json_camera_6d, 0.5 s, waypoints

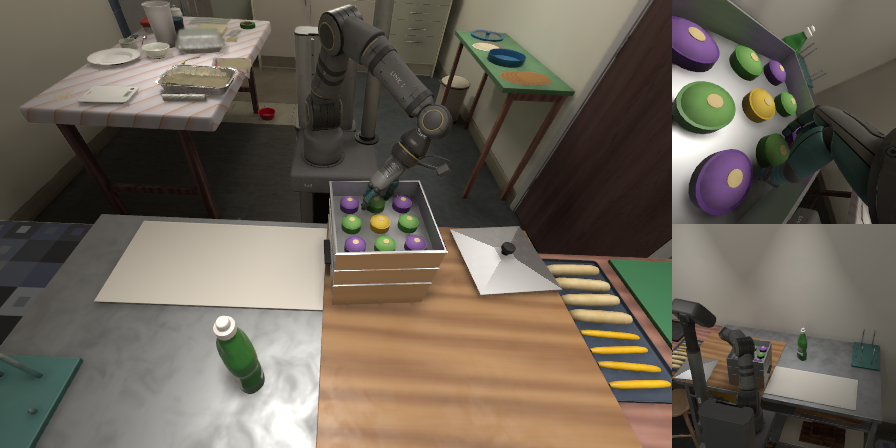R 95 -53 733, -14 57 81, -84 37 -40, 37, tips 13 5 104, 12 73 105, 5 37 61. Base. Camera 1554, 4 -68 -73
{"arm": {"position": [0.095, -0.053, 0.733], "rotation": [0.529, 0.736, -0.422, -0.837, 0.371, -0.402], "gripper": 0.037, "thumb": [0.013, 0.005, 0.104], "index": [0.012, 0.073, 0.105], "middle": [0.005, 0.037, 0.061]}, "base": [0.000, 0.000, 0.000]}

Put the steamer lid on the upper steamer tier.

{"arm": {"position": [0.132, -0.094, 0.683], "rotation": [0.663, 0.657, -0.359, -0.734, 0.474, -0.487], "gripper": 0.038, "thumb": [0.013, 0.005, 0.104], "index": [0.012, 0.073, 0.105], "middle": [0.005, 0.037, 0.062]}, "base": [0.000, 0.000, 0.000]}
